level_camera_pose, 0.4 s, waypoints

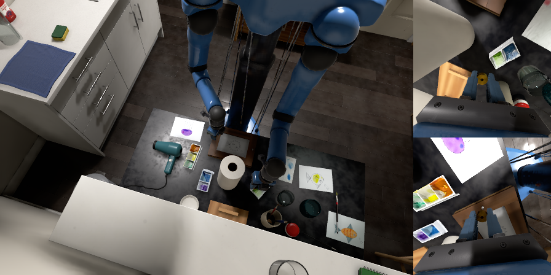R 65 1159 525, 1 100 -2, 54 1 84, 24. L 246 1094 238, -14 98 -10, 99 14 -7, 23. Base. Camera 1244, 1 91 40, 100 -2 0
R516790381501600498554501584024 L561774310486598490599514493023 B500500500

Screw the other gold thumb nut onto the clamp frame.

R517790381501600499553501585000 L568780333488599493599511494000 B500500499
